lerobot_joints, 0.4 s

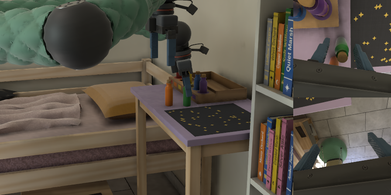R joints 101 63 -88 118 -80 98 -125, 663 -330 1016, 0 0 -100, 0 -100 0, 110. L joints 91 19 -96 86 83 -77 50, 866 -79 836, 16 -6 -99, -33 -95 0, 54. Torso joints 547. Base. Camera 194 -1469 1249, 33 90 -27, 94 -35 -1
{"right_j1.pos": 101.0, "right_j2.pos": 63.5, "right_j3.pos": -87.5, "right_j4.pos": 117.7, "right_j5.pos": -80.3, "right_j6.pos": 98.4, "right_j7.pos": -125.0, "right_grip.pos": 100, "left_j1.pos": 90.8, "left_j2.pos": 18.5, "left_j3.pos": -96.3, "left_j4.pos": 85.8, "left_j5.pos": 83.2, "left_j6.pos": -77.1, "left_j7.pos": 49.5, "left_grip.pos": 49, "t1.pos": 547.4, "forward.pos": 0.0, "left.pos": 0.0, "turn_left.pos": 0.0}

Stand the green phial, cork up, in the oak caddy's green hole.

{"right_j1.pos": 101.0, "right_j2.pos": 63.5, "right_j3.pos": -87.5, "right_j4.pos": 117.7, "right_j5.pos": -80.3, "right_j6.pos": 98.4, "right_j7.pos": -125.0, "right_grip.pos": 100, "left_j1.pos": 90.9, "left_j2.pos": 18.5, "left_j3.pos": -96.3, "left_j4.pos": 85.8, "left_j5.pos": 83.3, "left_j6.pos": -77.2, "left_j7.pos": 49.5, "left_grip.pos": 17, "t1.pos": 547.5, "forward.pos": 0.0, "left.pos": 0.0, "turn_left.pos": 0.0}
